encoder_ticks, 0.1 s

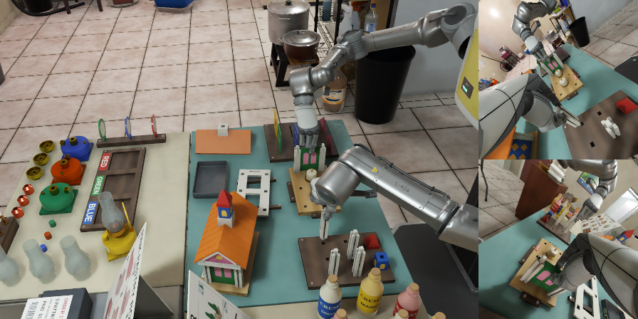R joints 48 48 -49 110 89 -60 -31, 581 -87 114, 1 12 -99, 2 99 12, 0, tips 17 38 133, 18 58 135, 7 48 68, -11 47 60. L joints 49 60 -44 104 102 -70 -45, 602 232 151, 0 0 -100, 0 100 0, 4, tips 16 -37 134, 18 -65 135, 7 -48 68, -11 -46 60. Torso joints 710. Base. Camera 843 1014 1008, -2 -77 -64, -100 6 -5
2589,2595,1486,3298,3057,1370,1690,0,17,38,133,18,58,135,7,48,68,-11,47,60,2604,2733,1550,3234,3207,1247,1532,4,16,-37,134,18,-65,135,7,-48,68,-11,-46,60,710,0,0,2048

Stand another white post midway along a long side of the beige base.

2599,2602,1494,3306,3067,1363,1700,11,16,32,134,17,72,134,7,45,73,-11,44,67,2638,2680,1519,3243,3168,1265,1599,0,18,-55,128,20,-46,128,7,-48,68,-11,-46,60,710,0,0,2048
